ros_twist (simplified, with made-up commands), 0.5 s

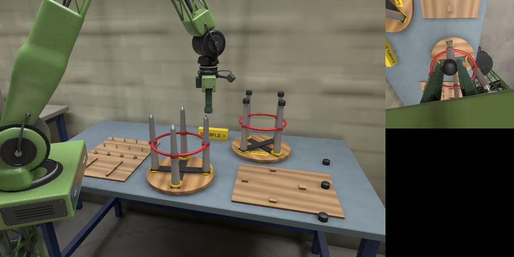R 640 132 274, 1 0 -100, -27 -96 0, 29. Base. Camera 362 -764 584, 22 90 -37, 97 -24 -2

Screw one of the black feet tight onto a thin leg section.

twist: {linear: {x: -0.018, y: 0.007, z: 0.001}, angular: {x: 0.00, y: 0.00, z: 0.00}}
gripper: {position: 0.000}
cmd_vel: {linear: {x: 0.000, y: 0.000}, angular: {z: 0.000}}
